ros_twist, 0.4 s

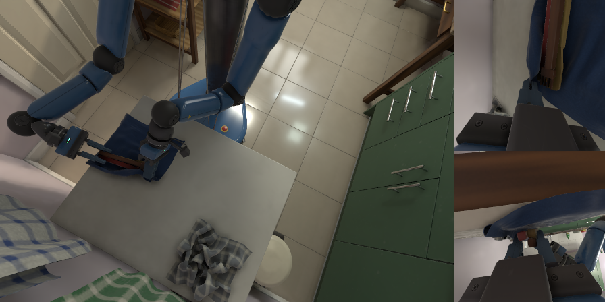R 593 -101 812, -11 88 -47, -99 -13 -1, 29. L 579 69 829, 71 -1 -71, -71 0 -71, 3. Base. Camera 606 305 1521, -30 -6 -95, -44 89 8

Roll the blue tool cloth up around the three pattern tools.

right_twist: {linear: {x: -0.046, y: -0.018, z: -0.003}, angular: {x: -0.01, y: -0.01, z: -0.25}}
right_gripper: {position: 0.026}
left_twist: {linear: {x: -0.003, y: -0.010, z: 0.002}, angular: {x: 0.00, y: 0.00, z: 0.00}}
left_gripper: {position: 0.000}
cmd_vel: {linear: {x: 0.000, y: 0.000}, angular: {z: 0.000}}
